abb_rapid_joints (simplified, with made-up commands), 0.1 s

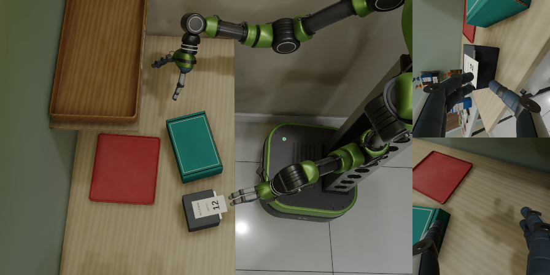R joints -7 36 71 53 -93 57, 747 -10 985, 53 36 -77, 57 -82 0, 126, tips 0 -75 146, 12 74 147, -12 74 147. L joints 30 -20 131 5 -87 -10, 451 397 932, 85 30 -43, -40 -14 -90, 26, tips 0 22 146, 12 -21 147, -12 -21 147. Torso joints 627. Base. Camera 606 783 2468, -2 -37 -93, -99 -10 6
T_ROB_R: MoveAbsJ [-6.9,36.4,71.3,53.0,-92.6,57.3], v10, fine, tool0;
T_ROB_R: g_MoveTo 126.1;
T_ROB_R: Set_thumb [0.0,-75.3,145.6];
T_ROB_R: Set_index [11.5,73.8,146.6];
T_ROB_R: Set_middle [-11.5,73.7,146.7];
T_ROB_L: MoveAbsJ [30.2,-20.2,131.4,4.7,-86.8,-10.2], v10, fine, tool0;
T_ROB_L: g_MoveTo 25.5;
T_ROB_L: Set_thumb [0.0,21.7,145.8];
T_ROB_L: Set_index [11.5,-21.0,146.9];
T_ROB_L: Set_middle [-11.5,-20.9,147.1];
Set_torso [626.9];
Set_base [0.0,0.0,0.0];

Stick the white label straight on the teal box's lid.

T_ROB_R: MoveAbsJ [-7.0,36.5,71.2,53.0,-92.6,57.3], v10, fine, tool0;
T_ROB_R: Set_thumb [0.0,-75.0,145.7];
T_ROB_R: Set_index [11.5,73.8,146.9];
T_ROB_R: Set_middle [-11.5,73.6,146.8];
T_ROB_L: MoveAbsJ [30.0,-19.6,130.9,4.7,-86.9,-10.0], v30, fine, tool0;
T_ROB_L: g_MoveTo 25.2;
T_ROB_L: Set_thumb [0.0,22.0,145.9];
T_ROB_L: Set_index [11.5,-20.8,146.9];
T_ROB_L: Set_middle [-11.5,-20.8,147.2];
